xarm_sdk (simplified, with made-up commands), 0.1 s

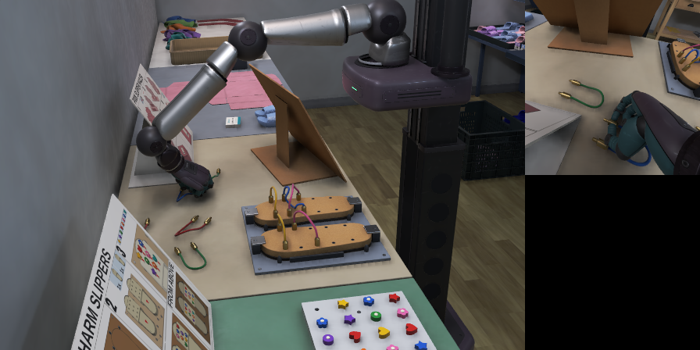R 583 -20 1, 11 -45 -89, -98 10 -17, 0, tips 18 36 106, 19 58 107, 6 44 64, -10 41 57, -22 41 51. Base. Camera 547 1405 689, -10 -90 -42, -99 13 -4
arm.set_servo_cartesian([583.4, -20.4, 0.6, -169.3, -25.5, -100.5])
arm.set_gripper_position(0)
arm.move_thumb(17.6, 36.3, 105.7)
arm.move_index(18.6, 57.8, 107.4)
arm.move_middle(6.3, 44.4, 63.8)
arm.move_ring(-9.8, 40.9, 57.1)
arm.move_little(-21.7, 40.9, 51.3)
base.move(0.0, 0.0, 0.0)

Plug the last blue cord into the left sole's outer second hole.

arm.set_servo_cartesian([580.6, -17.3, 32.1, -167.9, -23.9, -102.8])
arm.set_gripper_position(3)
arm.move_thumb(19.1, 47.3, 99.2)
arm.move_index(21.1, 46.8, 100.9)
arm.move_middle(6.4, 44.7, 62.5)
arm.move_ring(-9.8, 41.9, 56.2)
arm.move_little(-21.4, 41.0, 51.0)
base.move(-0.2, 0.0, 0.0)
